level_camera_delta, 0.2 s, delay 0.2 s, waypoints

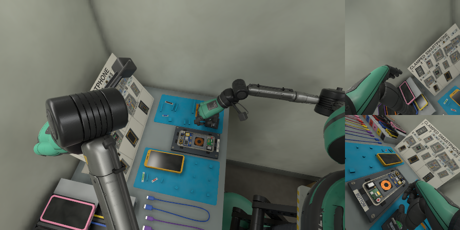R 135 725 427, -4 100 -1, -98 -4 -18, 5, tips 17 32 106, 18 61 108, 7 44 74, -10 40 66, -22 39 60. L -181 364 162, 0 100 0, 94 0 -35, 96, tips 15 12 123, 21 -106 124, 4 -106 125, -13 -107 122, -28 -104 102. Base. Camera 1617, -1 84 55, 100 1 0

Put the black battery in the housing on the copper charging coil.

R531505519500551496500t500500501i500499500m500500500l500500500 L500500500500500500500 B500500500
